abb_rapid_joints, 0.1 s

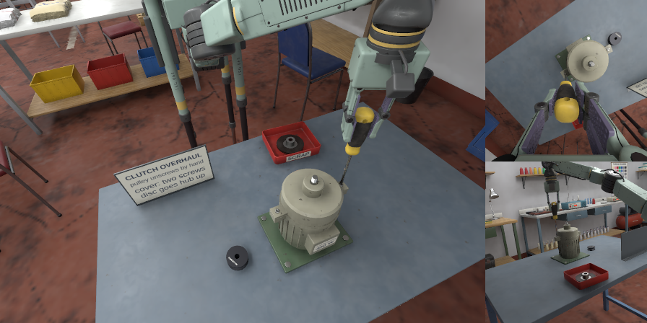R joints 12 118 -87 50 -70 110 69, 814 166 333, 0 0 -100, -45 -89 0, 31. Torso joints 617. Base. Camera 1074 -124 628, -66 16 -74, 32 95 -8
MoveAbsJ [12.3,117.7,-86.5,49.7,-69.8,110.0,68.9], vmax, fine, tool0;
g_MoveTo 31.0;
Set_torso [617.0];
Set_base [0.0,0.0,0.0];

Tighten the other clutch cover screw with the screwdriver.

MoveAbsJ [12.2,116.8,-84.5,49.6,-71.9,110.8,40.4], vmax, fine, tool0;
g_MoveTo 21.7;
